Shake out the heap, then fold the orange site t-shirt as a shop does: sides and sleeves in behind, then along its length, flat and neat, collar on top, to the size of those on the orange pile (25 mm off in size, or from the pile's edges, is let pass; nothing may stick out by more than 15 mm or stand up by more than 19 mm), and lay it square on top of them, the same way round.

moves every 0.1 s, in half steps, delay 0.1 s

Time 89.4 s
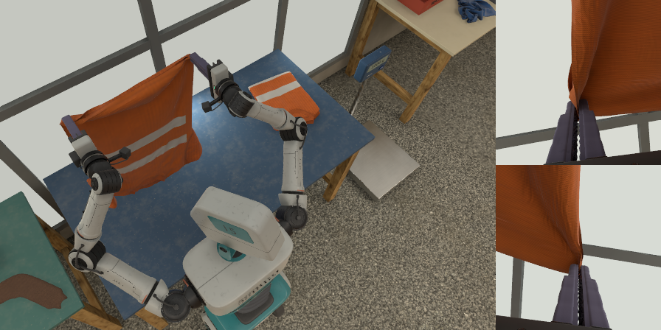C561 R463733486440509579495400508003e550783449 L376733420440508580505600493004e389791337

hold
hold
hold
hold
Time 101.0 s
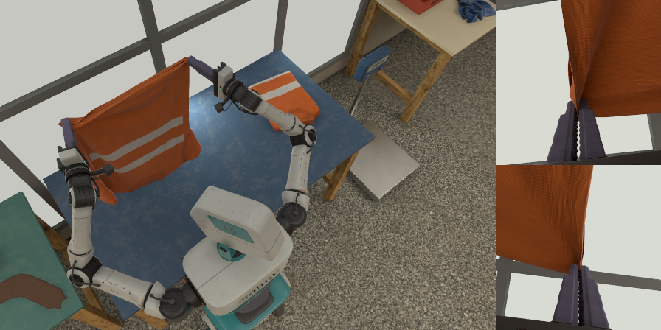C561 R458745494421496562503400497003e563803455 L369745428463497593499600503004e381812330

hold
hold
hold
hold
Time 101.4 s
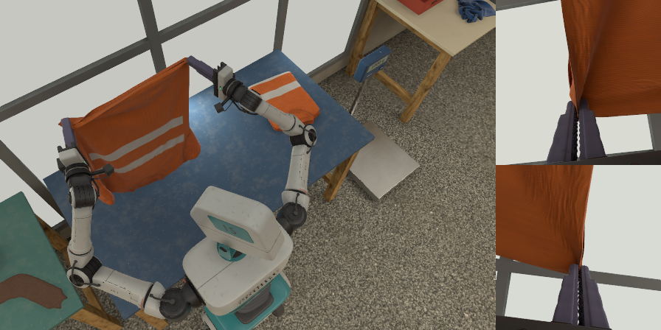C561 R458745494421496562503400497003e563803455 L369745428463497593499600503004e381812330

hold
hold
hold
hold
R499500502 L500504500502500501500
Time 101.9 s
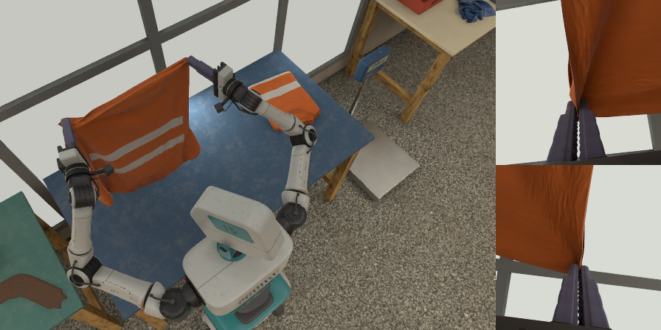C561 R458745494421496562503400497003e563803455 L369745428463497593499600503004e381812330

R498498503501500503500 L499510502503500502500
R495498504503500504500 L497514505505500503500
R495498504504500505500 L494516506
R494498506504500505500 L494516506504500500500
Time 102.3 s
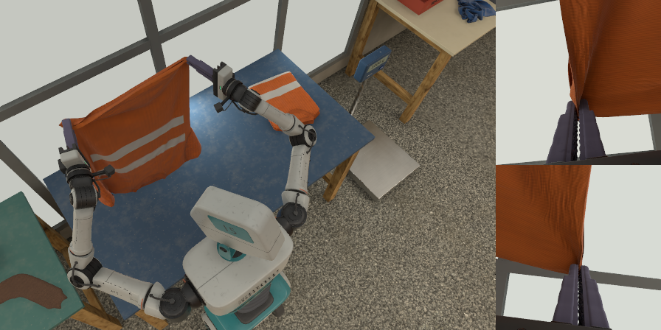C561 R457745495421494561505400496003e562804455 L369748429463494593497600506004e381816329

R495498509502502505500 L494516506506500501500
R495498509502500505500 L495516509505500503500
R495498509503500504500 L493516508503500502500
R498498508 L496514507
